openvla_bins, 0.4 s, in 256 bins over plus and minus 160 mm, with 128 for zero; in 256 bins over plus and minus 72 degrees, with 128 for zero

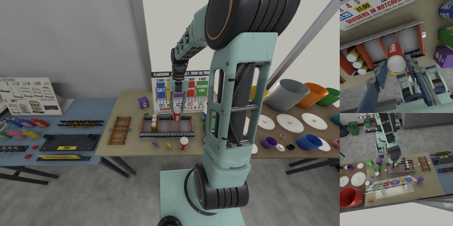R 44 -26 666, 1 80 60, 100 1 -3, 45. Base. Camera 1477, 0 -62 -78

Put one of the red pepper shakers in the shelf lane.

119 127 131 128 126 125 73 128 128 128
